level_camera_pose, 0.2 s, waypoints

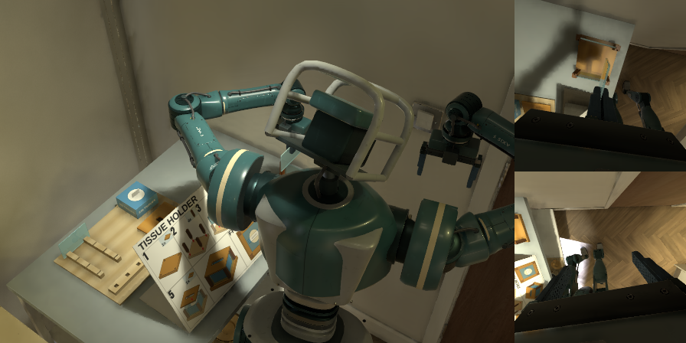R 441 984 1001, 0 100 0, 92 0 -39, 110. L 72 1119 1269, 0 100 1, 81 1 -59, 2. Base. Camera 2117, -2 69 72, 100 3 0
R610746500500600500592500461110 L518780567500600501581501441002 B500500500

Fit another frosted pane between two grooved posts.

L526786566500600501581500441000
